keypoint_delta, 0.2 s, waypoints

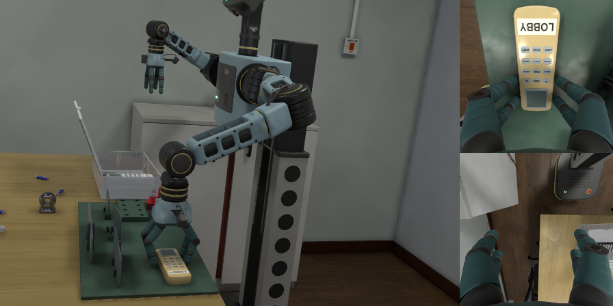R -270 253 2064, 0 100 0, 29 0 -96, 112, tips 19 -66 131, 19 66 131, -19 66 131, -19 -66 131. L -83 500 1098, 0 100 0, -94 0 -33, 56, tips 19 36 131, 19 -36 131, -19 -36 131, -19 36 131. Base. Camera 525, 2 23 97, 99 -10 0

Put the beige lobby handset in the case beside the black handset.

R500500500t500500500i500500500m500500500r500500500 L500500500513500505487500495t500493499i500512498m500512498r500488498 B500500500
